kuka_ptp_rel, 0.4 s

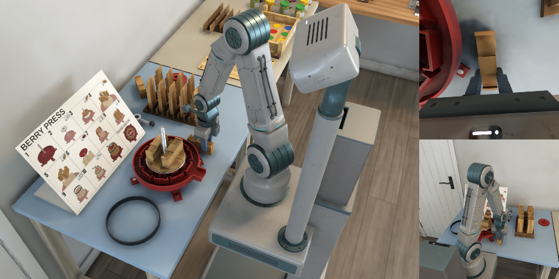R joints 30 16 6 146 -4 18 -17, 323 -116 38, 1 0 -100, -5 -100 0, 27. Torso joints 456. Base. Camera -96 795 1146, 28 -62 -73, -91 -40 0

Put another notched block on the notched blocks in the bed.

PTP_REL {A1 0.66, A2 -2.10, A3 0.62, A4 -0.44, A5 0.72, A6 2.90, A7 -0.73}
GRIP(0.5)
